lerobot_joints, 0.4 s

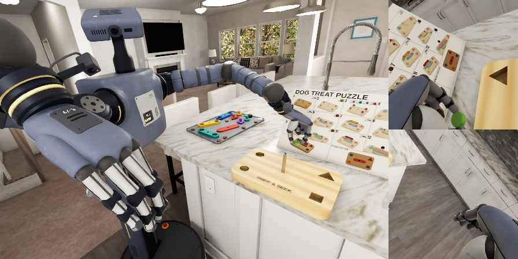R joints 45 125 -30 123 112 -57 14, 366 -439 1233, 0 0 -100, 100 0 0, 96, tips 15 -12 123, 21 106 124, 4 106 125, -13 107 122, -28 104 102. L joints 96 30 -104 84 60 -68 77, 669 151 1039, -1 0 -100, -97 -24 1, 11, tips 15 -28 125, 16 -63 126, 7 -43 70, -9 -40 62, -22 -39 56. Torso joints 760. Base. Camera 540 -584 1409, -35 85 -40, 94 34 -9
{"right_j1.pos": 44.8, "right_j2.pos": 124.7, "right_j3.pos": -29.5, "right_j4.pos": 122.7, "right_j5.pos": 112.5, "right_j6.pos": -57.1, "right_j7.pos": 14.3, "right_grip.pos": 100, "right_thumb_x.pos": 14.9, "right_thumb_y.pos": -12.0, "right_thumb_z.pos": 123.1, "right_index_x.pos": 21.1, "right_index_y.pos": 105.6, "right_index_z.pos": 124.2, "right_middle_x.pos": 3.9, "right_middle_y.pos": 106.3, "right_middle_z.pos": 125.3, "right_ring_x.pos": -12.5, "right_ring_y.pos": 106.7, "right_ring_z.pos": 121.6, "right_little_x.pos": -28.2, "right_little_y.pos": 104.3, "right_little_z.pos": 102.2, "left_j1.pos": 96.3, "left_j2.pos": 29.6, "left_j3.pos": -104.1, "left_j4.pos": 83.8, "left_j5.pos": 60.4, "left_j6.pos": -68.3, "left_j7.pos": 77.3, "left_grip.pos": 11, "left_thumb_x.pos": 14.9, "left_thumb_y.pos": -27.8, "left_thumb_z.pos": 124.6, "left_index_x.pos": 15.6, "left_index_y.pos": -63.3, "left_index_z.pos": 125.7, "left_middle_x.pos": 6.8, "left_middle_y.pos": -43.3, "left_middle_z.pos": 69.7, "left_ring_x.pos": -9.5, "left_ring_y.pos": -40.4, "left_ring_z.pos": 62.1, "left_little_x.pos": -21.6, "left_little_y.pos": -39.2, "left_little_z.pos": 56.2, "t1.pos": 759.9, "forward.pos": 0.0, "left.pos": 0.0, "turn_left.pos": 0.0}

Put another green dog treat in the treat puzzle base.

{"right_j1.pos": 44.9, "right_j2.pos": 124.6, "right_j3.pos": -29.6, "right_j4.pos": 122.7, "right_j5.pos": 112.5, "right_j6.pos": -57.1, "right_j7.pos": 14.3, "right_grip.pos": 100, "right_thumb_x.pos": 14.9, "right_thumb_y.pos": -12.0, "right_thumb_z.pos": 123.1, "right_index_x.pos": 21.1, "right_index_y.pos": 105.6, "right_index_z.pos": 124.3, "right_middle_x.pos": 3.9, "right_middle_y.pos": 106.3, "right_middle_z.pos": 125.3, "right_ring_x.pos": -12.6, "right_ring_y.pos": 106.7, "right_ring_z.pos": 121.6, "right_little_x.pos": -28.2, "right_little_y.pos": 104.3, "right_little_z.pos": 102.2, "left_j1.pos": 91.1, "left_j2.pos": 13.8, "left_j3.pos": -103.1, "left_j4.pos": 56.8, "left_j5.pos": 67.1, "left_j6.pos": -56.4, "left_j7.pos": 57.6, "left_grip.pos": 0, "left_thumb_x.pos": 15.1, "left_thumb_y.pos": -31.2, "left_thumb_z.pos": 123.7, "left_index_x.pos": 16.1, "left_index_y.pos": -59.5, "left_index_z.pos": 124.7, "left_middle_x.pos": 6.7, "left_middle_y.pos": -43.2, "left_middle_z.pos": 69.5, "left_ring_x.pos": -9.6, "left_ring_y.pos": -40.5, "left_ring_z.pos": 62.6, "left_little_x.pos": -21.4, "left_little_y.pos": -39.2, "left_little_z.pos": 56.0, "t1.pos": 760.3, "forward.pos": -0.1, "left.pos": 0.0, "turn_left.pos": 0.0}
